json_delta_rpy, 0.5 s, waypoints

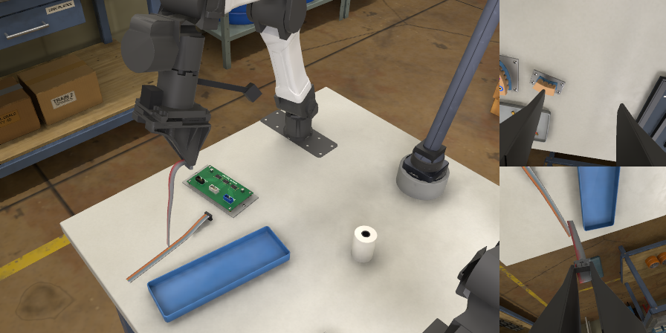R 444 -188 222, 39 10 -92, 8 99 14, 16. L 399 296 126, 3 -1 -100, 3 100 -1, 75. Camera 775 330 742, -49 -56 -67, -74 67 -2

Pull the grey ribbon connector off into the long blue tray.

{"right": {"position": {"x": 32.4, "y": 56.8, "z": -1.7}, "rotation": {"roll": 5.1, "pitch": -1.4, "yaw": -3.5}, "grip": 0.08}}
